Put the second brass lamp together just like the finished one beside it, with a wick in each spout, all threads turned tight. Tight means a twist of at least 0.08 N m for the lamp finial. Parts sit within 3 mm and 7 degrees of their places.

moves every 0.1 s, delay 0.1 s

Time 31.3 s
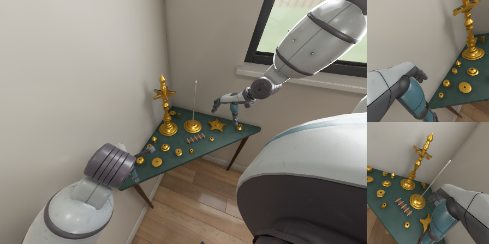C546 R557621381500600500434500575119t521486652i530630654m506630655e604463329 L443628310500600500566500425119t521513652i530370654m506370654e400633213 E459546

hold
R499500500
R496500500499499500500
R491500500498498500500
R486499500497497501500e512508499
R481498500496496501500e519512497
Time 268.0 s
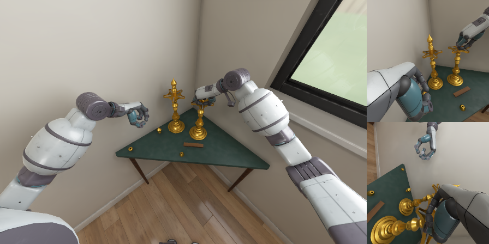C548 R527622395503592538402495520000t524547633i527568636m509556579e612616290 L450626361537593493482500402000t524454633i527429635m509445593e362622254 E506548

Ri499503500m500499506
R500499500m500500507
R500494500m500500507
R500488500m500500507
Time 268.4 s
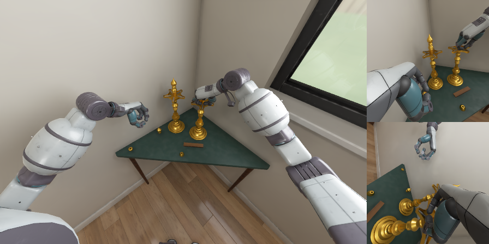C548 R527622395503592538402495520000t524545633i527571636m509555585e612616290 L450626361537593493482500402000t524454633i527429635m509445593e362621254 E506548

R500490500m500499506
Rm499500503
Rm499500502
Rm500500502
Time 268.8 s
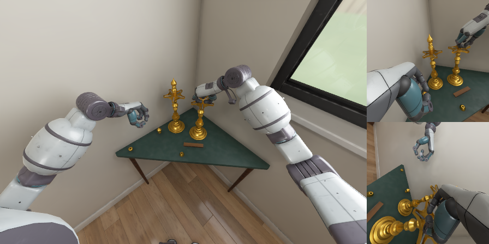C548 R527619395503592538402495520000t524545633i527571636m509555591e612614292 L450626361537593493482500402000t524454633i527429635m509445593e362621254 E506548

R500499499 Lt500502500i499498500
R501496493500502500500 L498502502500497500500t500506500i499495500
R505493485500504500500 L496505503500493499500t500509500i498492500
R516494476500508500500 L493510504500488499500t500511500i499490500
R527496470499511500500 L489515504500484499500t500511501i498489500
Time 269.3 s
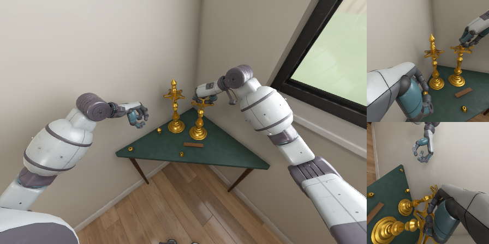C548 R528617392504592538403495523000t524545633i527571636m509555593e614615290 L449627362538592495487500401004t524459633i526424635m509445593e363623253 E506548

R535500469499514500500 L487518503500482500500t501510500i499489500
R539503471499515499500 L485520502500481500500t500507500i499493500
R541507473498516499500 L484521501500481499500
R541508475498515499500e524503462 L484522501501481499500
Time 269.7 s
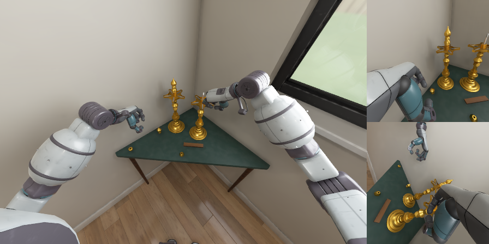C548 R543617380512593535409496541000t524545633i527571636m509555593e626616276 L444634364540592505512500401023t524472633i525411635m509445593e367629246 E506548

R542509476499515499500 L484522500501481500500
R542509477499515500500 L484522499500481500500
R543509477499515500500 L484522498500481500500
R543510477498515499500 L484523498501481500500
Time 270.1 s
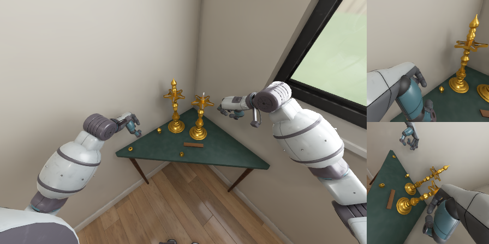C548 R561621369520593530421497561000t524545633i527571636m509555593e636616259 L437644365539591516539499408025t524473633i525410635m509445593e375637236 E506548

R543510478498514499500 L484524497501481500500
R543509478499514499500 L483524496501481500500
R542508478499514499500 L483524496500481501500
R538508480498513500500 L484524495500481501500
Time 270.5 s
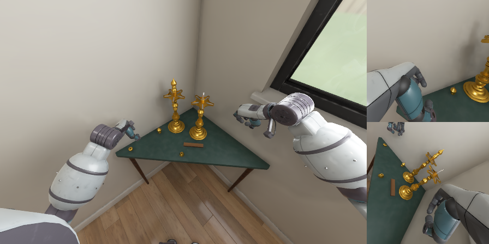C548 R580625359526594524436498577000t524545633i527571636m509555593e646613242 L430653364535590527563499422025t524473633i525410635m509445593e386644227 E506548

R528506486499510500500e507495477 L484524496501481500500
R516504492499508499500e502500488 L484525496501480500500e529514486
R506502497 L483526495501480500500
L483526495501481501500
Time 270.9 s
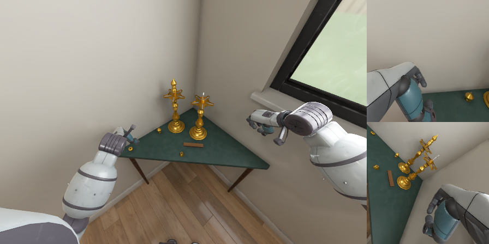C548 R593627352529594518449500586000t524545633i527571636m509555593e650610231 L422663362527589537582499443025t524473633i525410635m509445593e398651221 E506548

R500501500 L484527494501481501500
L485527494501481500500
L485528494501481500500e530509496
L485528495501481501500e529508499
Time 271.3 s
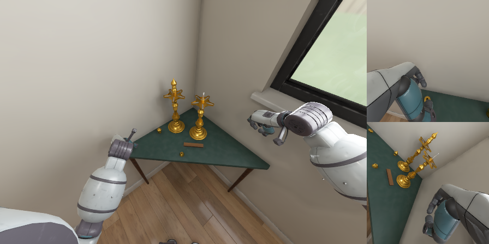C548 R593627352530594517450500587000t524545633i527571636m509555593e651609231 L415675360516588544595499467025t524473633i525410635m509445593e412655217 E506548

L487529497501481501500e522506504
L489528499500482500500e507502509
R500500500 L492523501500486501500e503501510
L496516503500491501500e507502509
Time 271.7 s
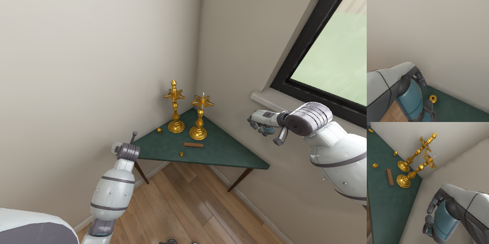C548 R593627352530594517450500586000t524545633i527571636m509555593e650609231 L409687359504588548600499494025t524473633i525410635m509445593e420658218 E506548

L499509501e507503505
L500502501500498500500e503501502
L500500500e501500501
hold
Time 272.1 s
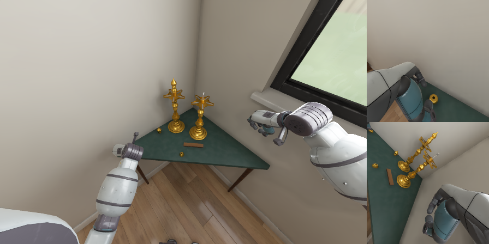C548 R593627352530594517450500586000t524545633i527571636m509555593e650609231 L407691359499588548600499503025t524473633i525410635m509445593e422658220 E506548

hold
hold
hold
hold
L500507504
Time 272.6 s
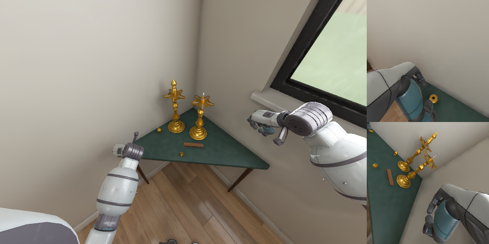C548 R593627352530594517450500586000t524545633i527571636m509555593e650609231 L408691360499588548600500503025t524473633i525410635m509445593e422658220 E506548

L500515508
L501521511e493499510
L501523512e491499511
L500518509
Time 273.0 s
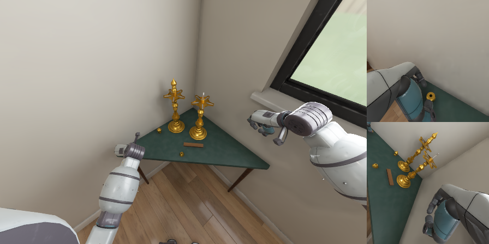C548 R593627352530594517450500586000t524545633i527571636m509555593e650609231 L408695362499588548600500503025t524473633i525410635m509445593e421658223 E506548

L500511505
L500505502
hold
hold
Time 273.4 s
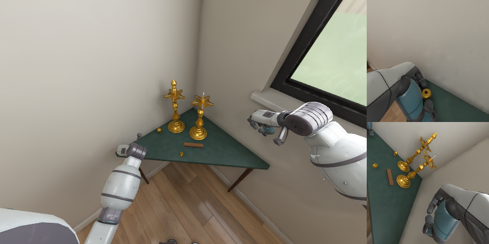C548 R593627352530594517450500586000t524545633i527571636m509555593e650609231 L407702365499588548600500503024t524473633i525411635m509445593e421658226 E506548

Lt500498500i500501500
L501503500t500495500i500505500
hold
hold
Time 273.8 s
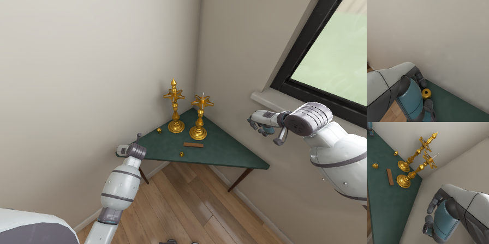C548 R593627352530594517450500586000t524545633i527571636m509555593e650609231 L407702365499588548600500503023t524472633i525412635m509445593e421658225 E506548

Li500504501
Li500504501
Lt499498500i500504500
Lt499497500i500505500
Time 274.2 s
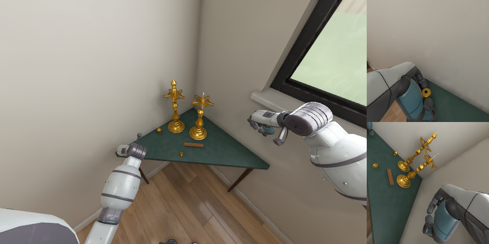C548 R593627352530594517450500586000t524545633i527571636m509555593e650609231 L408702365499588548600499503017t525469633i526418635m509445593e421658226 E506548

Lt499496500i500505500
Lt499499500i500500501
Lt500495499i501504498m500500498
Lt501490496i502509495m500501496
Lt501485495i503513493
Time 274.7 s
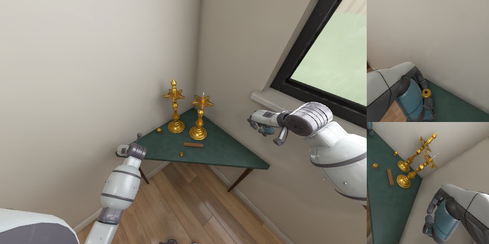C548 R593627352530594517450500586000t524545633i527571636m509555593e650609231 L408702365499588548600499503013t525467633i526421635m509445593e421658226 E506548

Lt500487495i502513494m500500496
Lt500486495i502514494m500500496
Lm500500496
Lm500500496
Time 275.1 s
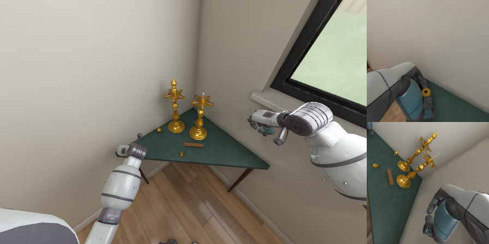C548 R593627352530594517450500586000t524545633i527571636m509555593e650609231 L408702365499588548600499503010t525465632i526422634m509446587e421658226 E506548

L499501500m500500496
L501496500500502500500
L503490501500504500500m500500496
L507482502500507500500t501488496i502513495
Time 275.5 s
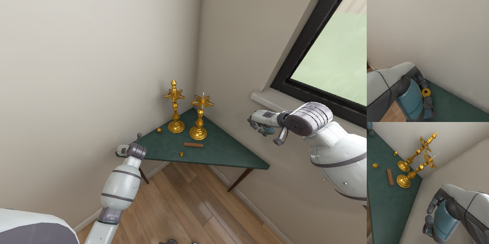C548 R593627352530594517450500586000t524545633i527571636m509555593e650609231 L408701365500588548600499502010t524464632i526421635m509446583e421658225 E506548

L512476502500509500500t501493498i501509497m500499497e486496498
L517473503500511500500t501495499i501507498m500499498
L520471505500513500500t501494498i501508497m500498498
L525469506500515500500t501492497i502510496m500499499
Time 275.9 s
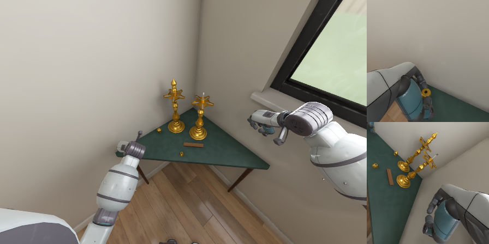C548 R593627352530594517450500586000t524545633i527571636m509555593e651609231 L413692367505588548599500489011t524465633i526421635m509445579e416657225 E506548

L530466507500517500500t501491496i502511495e482494506
L533464508500518500500t501492497i502509496e480494510
L534463509500519499500t501491496i502511495e481494514
L537464509500519499500t501489496i502512494e484494518
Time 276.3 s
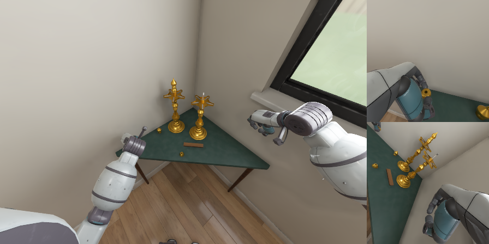C548 R593627352530594517450500586000t524545633i527571636m509555593e650609231 L426677370516588545594501466012t525465633i526421635m509444578e409655228 E506548

L538463511500519499500t501488495i502513493e485493523
L539464511500519499500t502486495i503515493e487493526
L540464511500519499500
L540464512500519499500
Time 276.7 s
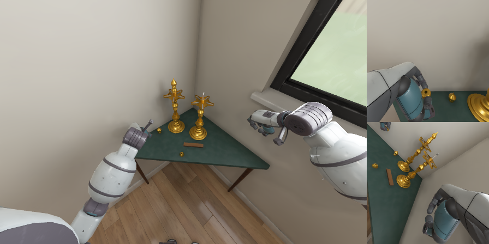C548 R593627352530594517450500586000t524545633i527571636m509555593e651609231 L443662374528588539581500441011t525465633i526422635m509444578e403652237 E506548

L540464512500519499500
L540465513500518499500e497491539
L541465513500518499500
L541466514500517500500
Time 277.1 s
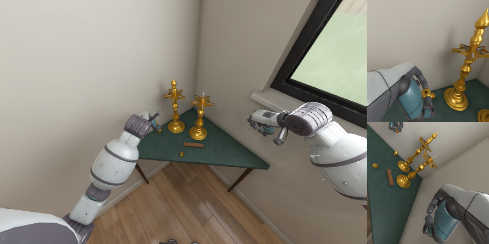C548 R593627352530594517450500587000t524545633i527571636m509555593e651609231 L461646378537588530562501422011t525465633i528422635m509444578e402649252 E506548

L539467514500516499500
L536471513499515499500
L531475511500512499500
L526479509500510499500
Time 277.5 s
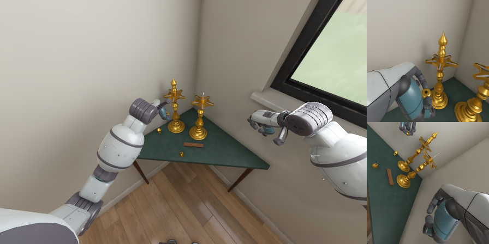C548 R593627352530594517450500587000t524545633i527571636m509555593e650609231 L478633384543588520542500409011t525465633i528422635m509444578e405645269 E506548

L523482508500509499500
L523482509500509499500e507490524
L524482509500508500500t502490496i501510496
L525481510500509500500t502492497i500508497
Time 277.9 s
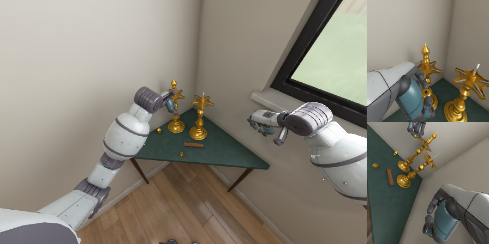C548 R593627352530594517450500587000t524545633i527571636m509555593e651609231 L489624387546588514528500404011t525465633i528422635m509444578e409642281 E506548

L529480510500510499500t502493497i500507497
L535476513500512499500
L540473515500513500500t500492497i501509496
L544473517500514500500t500490496i501510495
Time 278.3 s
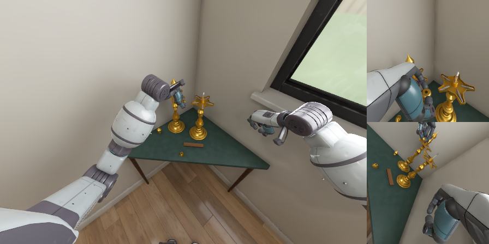C548 R593627352530594517450500587000t524545633i527571636m509555593e651609231 L502615392548588507514500401012t526465633i526422636m509444578e416636293 E506548

L545475518500515500500t500489495i502512494
L543479517500515499500t501487495i502513494
L538485516500514499500t501486494i502514493
L525495511501511499500
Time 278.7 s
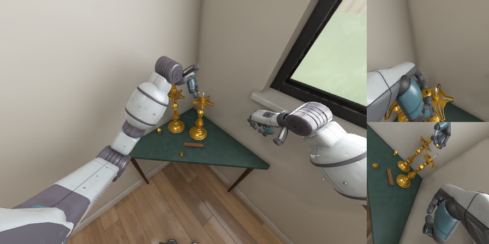C548 R593627352530594517450500587000t524545633i527571636m509555593e650609231 L521605399548588496491500400011t526465633i526422635m509444578e428627309 E506548

L512501506501507499500
L503504502500503499500
Lt501488495i502512494
Lt500492497i501509496
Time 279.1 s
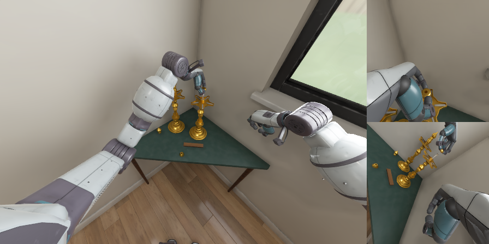C548 R593627352530594517450500586000t524545633i527571636m509555593e650609231 L528604402547588490479500402011t526464633i526422635m509444578e432623313 E506548

L500500500501500500500t500495498i501506497
hold
hold
hold
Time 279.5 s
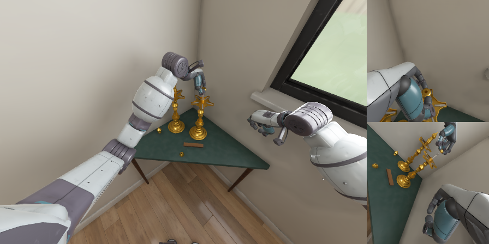C548 R593627352530594517450500586000t524545633i527571636m509555593e650609231 L528604402547588491479501402012t525465633i526421635m509444578e432623313 E506548

L500501500
L502503501
L503505501
L502505500
L500505500
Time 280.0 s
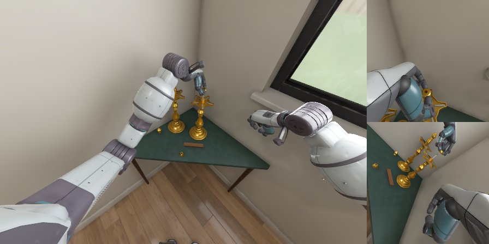C548 R593627352530594517450500586000t524545633i527571636m509555593e651609231 L529606402547588491479501402012t525465633i526421635m509444578e432624313 E506548

L499505500
L499506500
L500506500
L500505500
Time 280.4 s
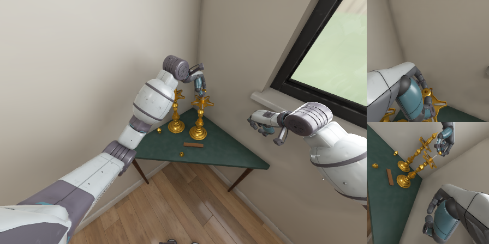C548 R593627352530594517450500586000t524545633i527571636m509555593e651609231 L529608402547588491479501402012t525465633i526421635m509444578e432625312 E506548

L500503500
hold
L500500500
hold
L500502500
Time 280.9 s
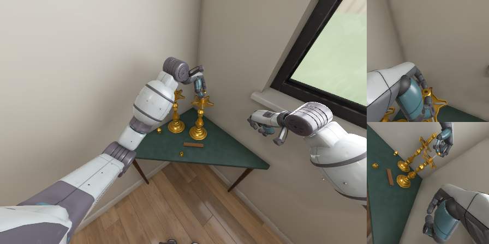C548 R593627352530594517450500586000t524545633i527571636m509555593e651609231 L529609402547588491479501402012t525465633i526421635m509444578e432625311 E506548

L500509500
L500516500
L500520500
L500519500
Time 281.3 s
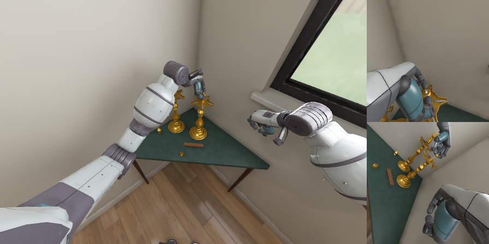C548 R593627352530594517450500586000t524545633i527571636m509555593e651609231 L529614402547588490479500402012t525465633i526421635m509444578e432627309 E506548

L500515500
L500509500t500497499i501505499
Lt500499500i500501500
Lt500501500i500499500
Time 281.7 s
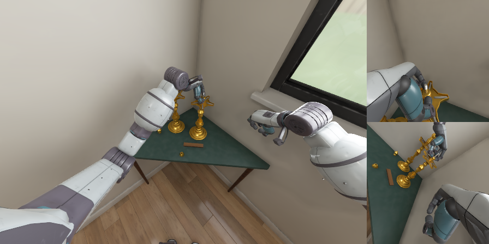C548 R593627352530594517450500586000t524545633i527571636m509555593e651609231 L529619402547588491479501402012t525465633i526421636m509444578e431629307 E506548

hold
Lt500501499i500499499
Lt500501500
Lt500505501i499496500
Lt500508501i499491500m500501506
Lt499509501i499491500m500501507
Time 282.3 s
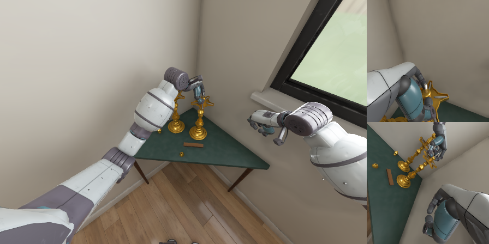C548 R593627352530594517450500586000t524545633i527571636m509555593e650609231 L529620402547588491479501402018t525469633i526417635m509444578e431629307 E506548

Lt499503500i499495500m500500507
Li500499500m500500508
Lm500500507
Lm500501506
